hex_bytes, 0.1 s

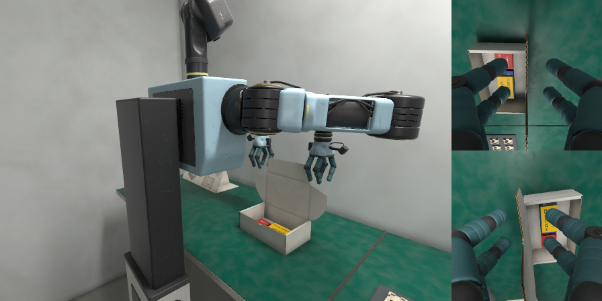R 336 255 793, -2 100 -2, -85 -3 -53, 39, tips 19 -28 131, 19 28 131, -19 28 131, -19 -28 131. L 161 260 1028, -2 100 -1, 78 2 63, 40, tips 19 28 131, 19 -28 131, -19 -28 131, -19 28 131. Base. Camera 1337, 0 19 98, 100 2 0

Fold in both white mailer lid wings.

7FA7F9803800800800A58800800800800800800800800800800800800800800800800800800A54800800800800800800800800800800800800800800800
